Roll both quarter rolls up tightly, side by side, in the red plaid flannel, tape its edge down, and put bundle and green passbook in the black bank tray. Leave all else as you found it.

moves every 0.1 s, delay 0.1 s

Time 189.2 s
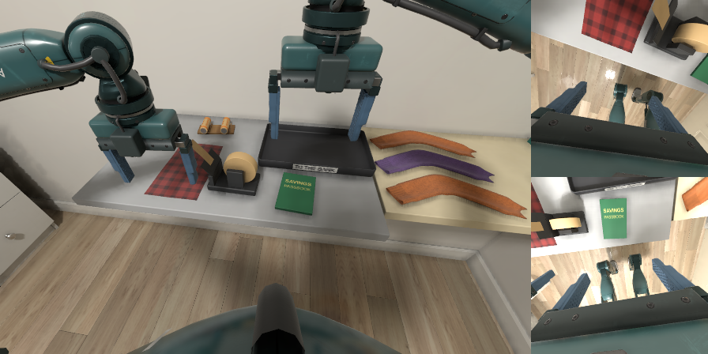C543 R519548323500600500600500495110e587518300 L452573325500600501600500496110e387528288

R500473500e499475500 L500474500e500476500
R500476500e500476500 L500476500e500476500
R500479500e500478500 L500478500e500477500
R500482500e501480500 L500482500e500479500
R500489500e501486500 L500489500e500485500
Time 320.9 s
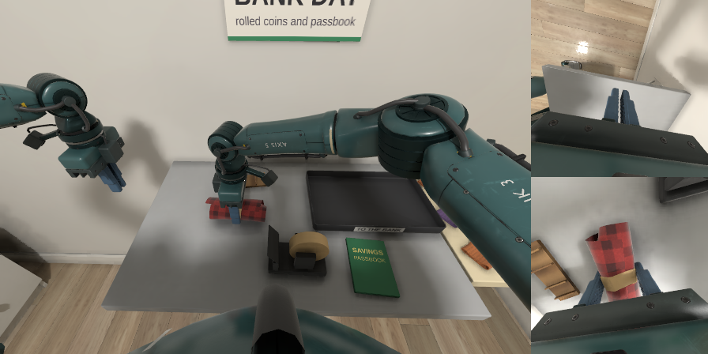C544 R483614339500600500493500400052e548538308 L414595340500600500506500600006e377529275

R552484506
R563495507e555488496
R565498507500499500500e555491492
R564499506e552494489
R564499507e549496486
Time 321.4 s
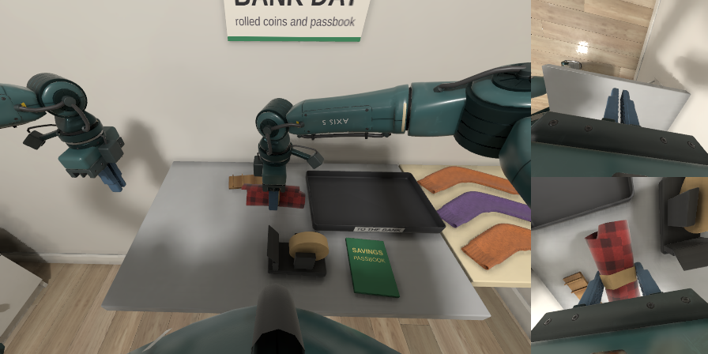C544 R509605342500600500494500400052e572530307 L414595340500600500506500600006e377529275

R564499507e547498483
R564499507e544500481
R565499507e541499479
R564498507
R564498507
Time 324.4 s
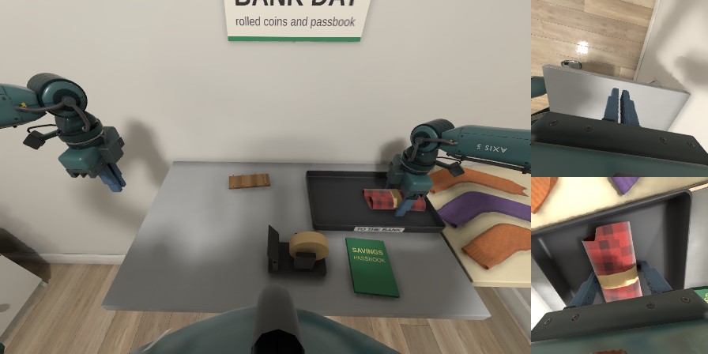C543 R589620351500600501495501400072e614538285 L414595340500600500506500600006e377529275

hold
hold
hold
hold
hold
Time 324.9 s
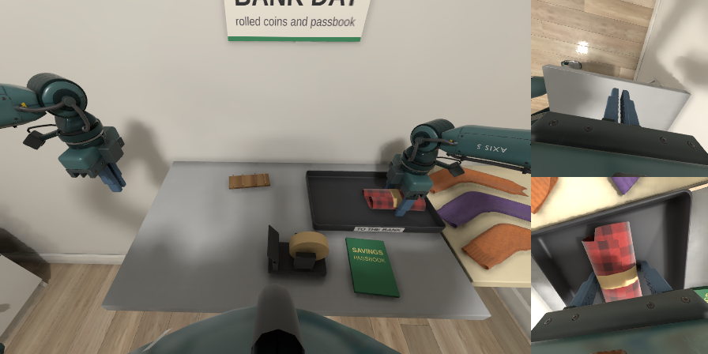C543 R589620351500600501495501400072e614538285 L414595340500600500506500600006e377529275

hold
hold
hold
hold
hold
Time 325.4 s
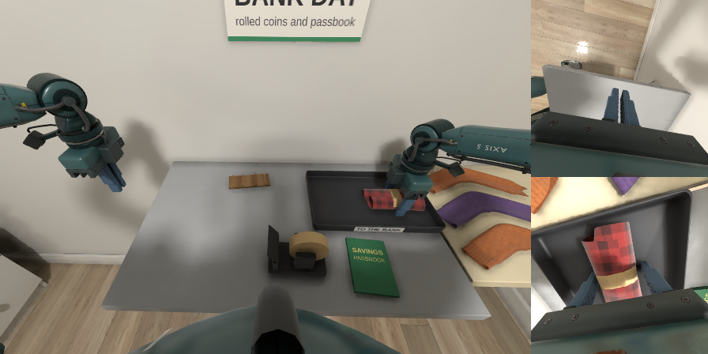C543 R589620351500600501495501400072e614538285 L414595340500600500506500600006e377529275

hold
hold
hold
hold
hold
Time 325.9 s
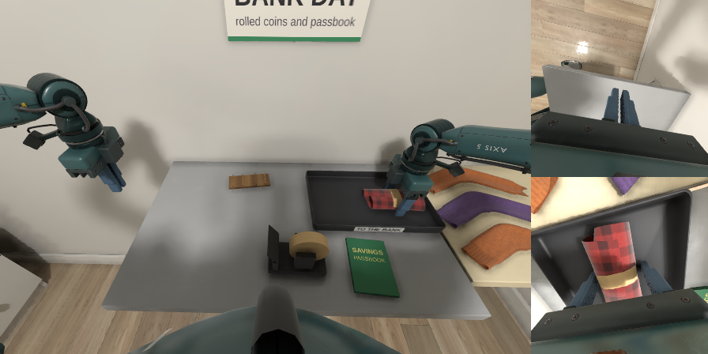C543 R589620350500600501495501400072e614538285 L414595340500600500506500600006e377529275

hold
hold
hold
hold
hold
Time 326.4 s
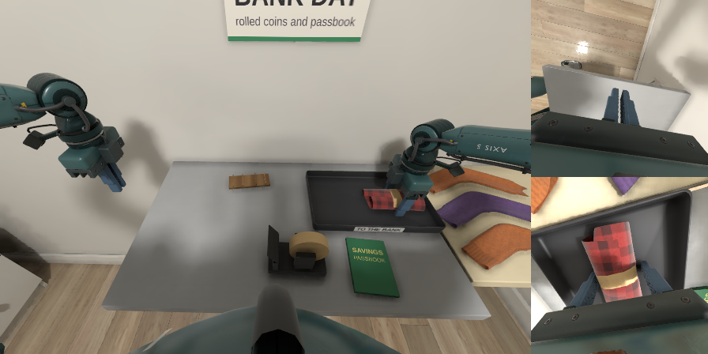C543 R589620350500600501495501400072e614538285 L414595340500600500506500600006e377529275

hold
hold
hold
hold
hold
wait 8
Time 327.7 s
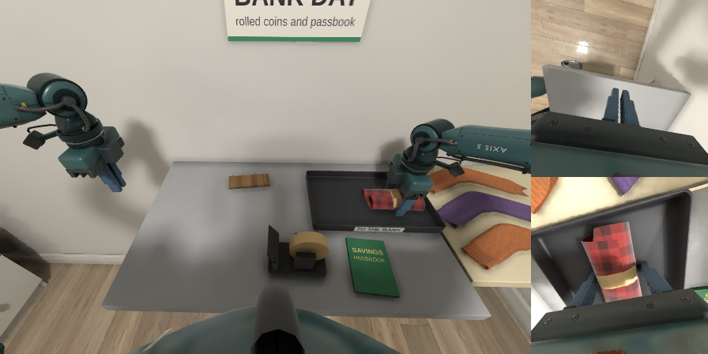C543 R589620350500600501495501400072e614538285 L414595340500600500506500600006e377529275

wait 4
R500485500
R500469499499499500538
R497457497500496500500
R493459491500491500500
R487472481500481500500
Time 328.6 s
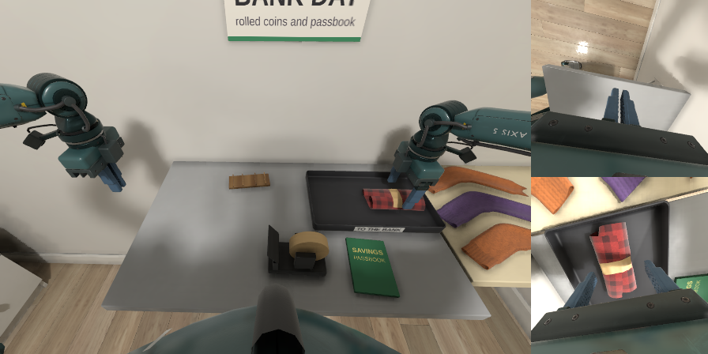C543 R588607349500600500499500400089e615534283 L414595340500600500506500600006e377529275

R481488472500473500500
R478497467499468500500e510495486
R477498466499467501500e508495488
R477499466499467501500
R478499466500468500500
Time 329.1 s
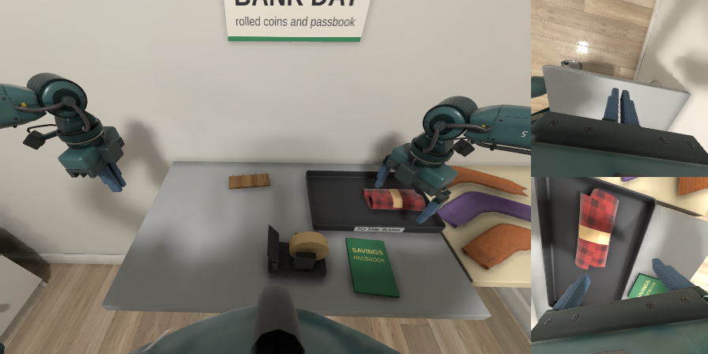C543 R578601334500600500548500412110e620529276 L414595340500600500506500600006e377529275

R477498466500467500500
R477498466499467500500
R477499465499468500500
R478500466499468501500
R480503469499468501500e499498500
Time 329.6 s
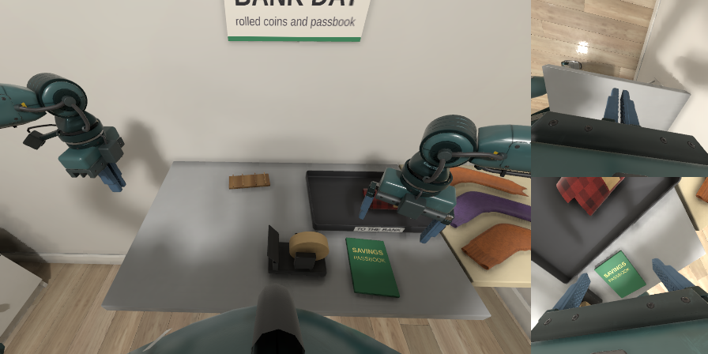C544 R566601316501600501589500454110e623530271 L414595340500600500506500600006e377529275

R482509474500470500500
R487520482500481500500
R492528488
R497521494
R499509497500500500500
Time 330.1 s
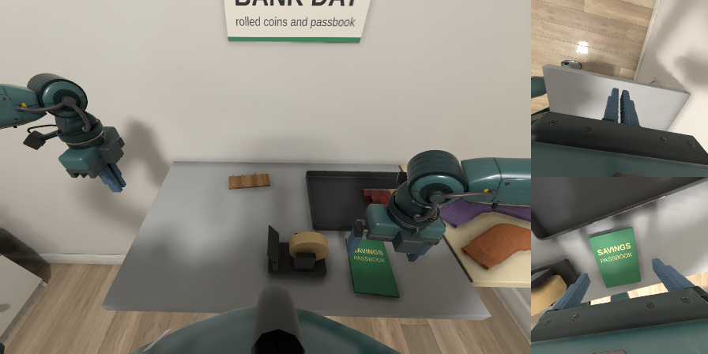C544 R559610306500600500599500488110e623532273 L414595340500600500506500600006e377529275

hold
hold
R499506501
R498513502
R498518501
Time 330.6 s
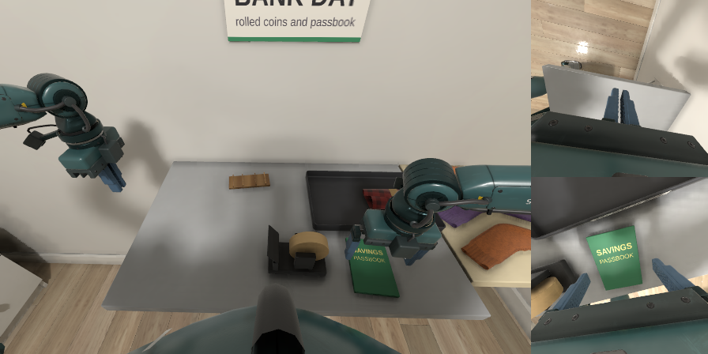C543 R559612306500600500599500488110e622533274 L414595340500600500506500600006e377529275

R498518501
R499517501500501501500
R499515501
R499510500
hold
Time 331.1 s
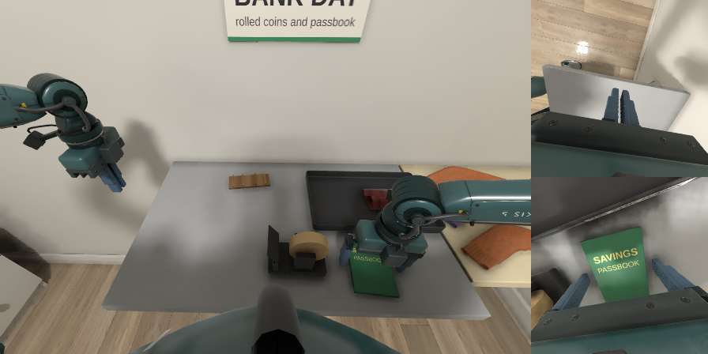C543 R558621306500600500599500487110e621537276 L414595340500600500506500600006e377529275

R499501500500500500500
R500501500500500500465
hold
hold
hold
hold
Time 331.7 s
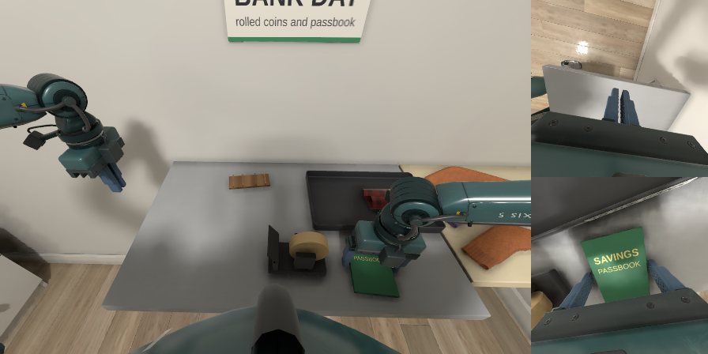C543 R558621306500600500599500487090e620537277 L414595340500600500506500600006e377529275

R500501500
hold
hold
R500484500
R500467503e502482495
R498461514e498480500
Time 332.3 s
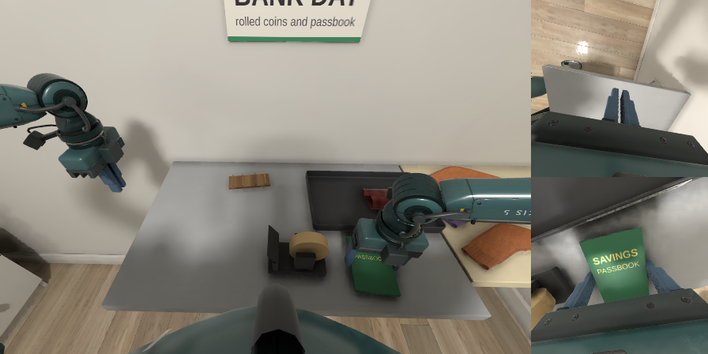C544 R558617306500600500599500487087e621537276 L414595340500600500506500600006e377529275

R496467526500499500500
R493481544499497500500
R491493558500496500500
R490499564500496499500
R490501565501497500500e466502533
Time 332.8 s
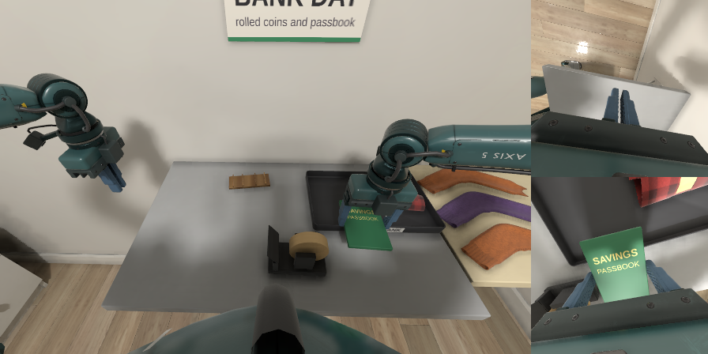C544 R555606326500600500600500491087e615530283 L414595340500600500506500600006e377529275

R490506560501497500500e465504530
R492514551501497500500
R495526531
R499534513
R501531502
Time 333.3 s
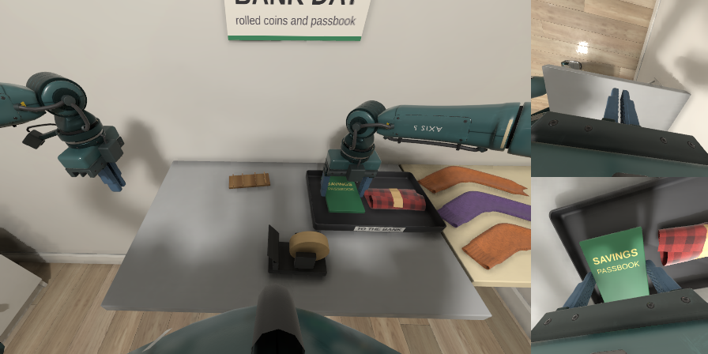C544 R551612350500600499600500495087e599534297 L415595340500600500506500600006e377529275

R501521499501500500514
R500510499
R500503500500500500500
R500502500
hold
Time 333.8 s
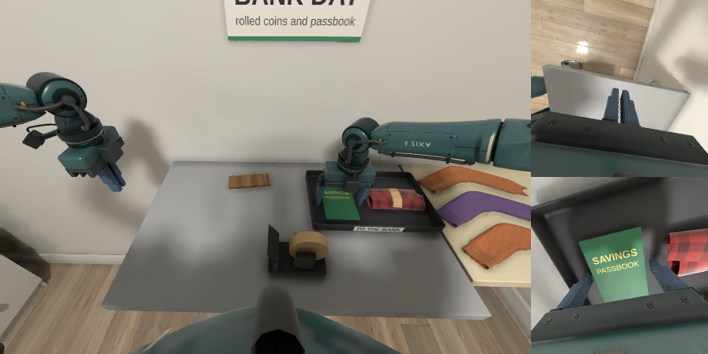C543 R551619351500600500600500496101e598539298 L414595340500600500506500600006e377529275

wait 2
R500490500
R500476501
R500462501
R502456498
R510455488
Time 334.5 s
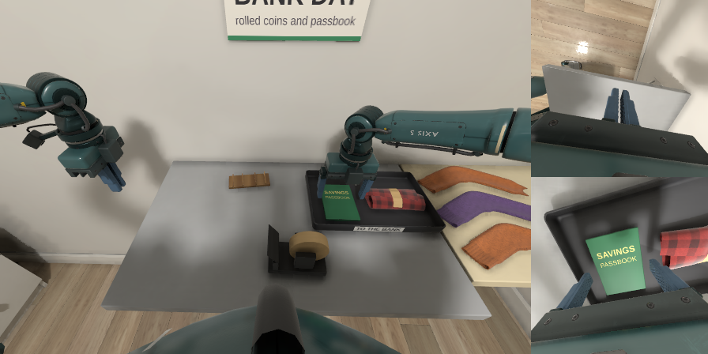C543 R551611351500600500600500495101e599535297 L414595340500600500506500600006e377529275

R517458477e525475478
R524465467
R527471461
R529475459
R527476462
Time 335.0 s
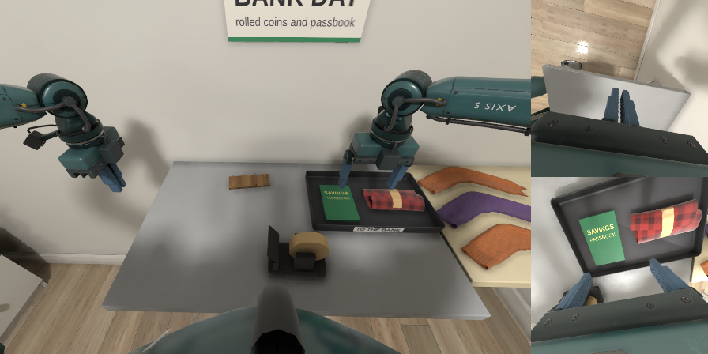C543 R561590336500600501600500496101e615524281 L414595340500600500506500600006e377529275

R517484475
hold
R501500499
hold
hold
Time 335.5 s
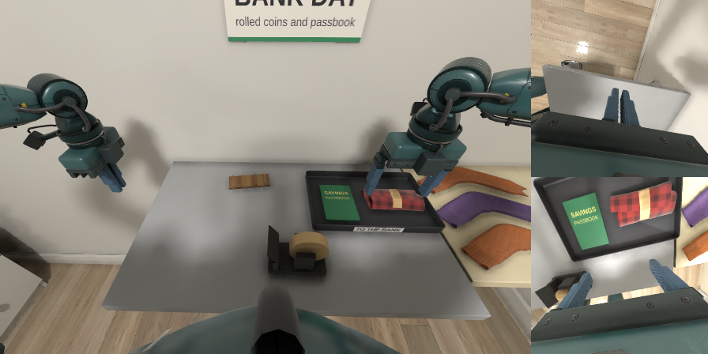C544 R567585327500600500600500496101e620524274 L414595340500600500506500600006e377529275

hold
hold
hold
hold
hold
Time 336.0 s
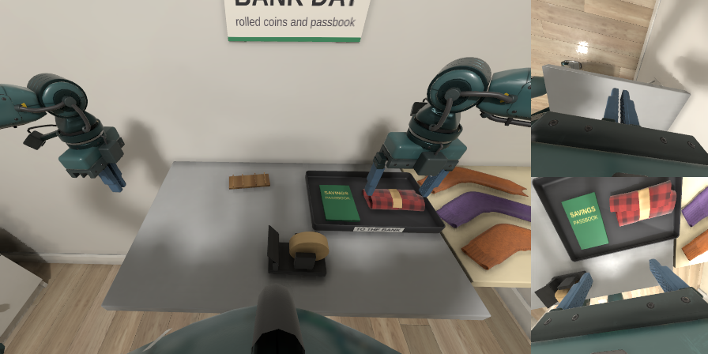C543 R567585327500600500600500496101e620524275 L414595340500600500506500600006e377529275

hold
hold
hold
hold
hold
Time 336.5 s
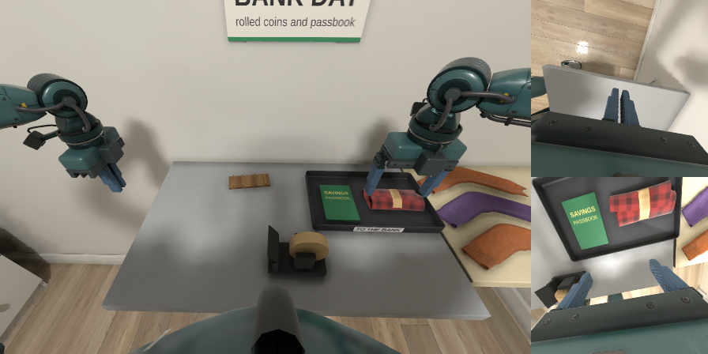C543 R567585327500600500600500496101e620524275 L414595340500600500506500600006e377529275

done
